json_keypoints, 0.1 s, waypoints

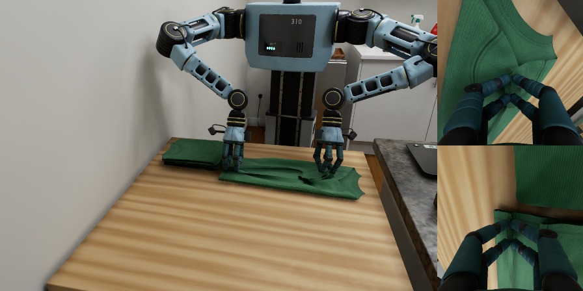R 436 -81 884, 39 5 -92, -91 -11 -40, 0, tips 19 -8 130, 19 8 129, -19 8 129, -19 -8 130. L 354 210 893, 39 5 -92, 75 56 35, 0, tips 18 10 130, 19 -6 129, -19 -5 128, -19 6 129. Base. Camera 1353 268 1425, -83 -36 -43, -39 92 -2
{"right": {"points": [388.6, -87.0, 994.5, 444.9, -80.2, 888.2, 426.6, -82.4, 880.3], "thumb": [18.6, -8.3, 129.7], "index": [18.6, 7.9, 128.7], "middle": [-18.6, 7.9, 129.1], "ring": [-18.6, -7.6, 129.5]}, "left": {"points": [306.7, 204.5, 1003.6, 361.6, 216.0, 897.0, 346.5, 204.8, 889.9], "thumb": [18.4, 9.9, 129.8], "index": [18.6, -6.4, 128.6], "middle": [-18.6, -5.3, 128.3], "ring": [-18.6, 6.2, 128.8]}, "base": [0.0, 0.0, 0.000]}

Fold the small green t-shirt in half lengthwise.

{"right": {"points": [386.6, -87.1, 993.3, 444.0, -80.2, 887.6, 425.8, -82.5, 879.5], "thumb": [18.6, -0.5, 126.5], "index": [18.6, -2.6, 124.0], "middle": [-18.6, -2.9, 124.5], "ring": [-18.6, 4.4, 123.8]}, "left": {"points": [304.5, 203.4, 1000.2, 360.2, 215.2, 894.1, 345.3, 204.0, 886.9], "thumb": [18.5, 2.2, 126.4], "index": [18.6, 4.4, 123.5], "middle": [-18.6, 3.4, 124.3], "ring": [-18.6, -3.4, 123.9]}, "base": [-0.2, 0.0, -0.001]}
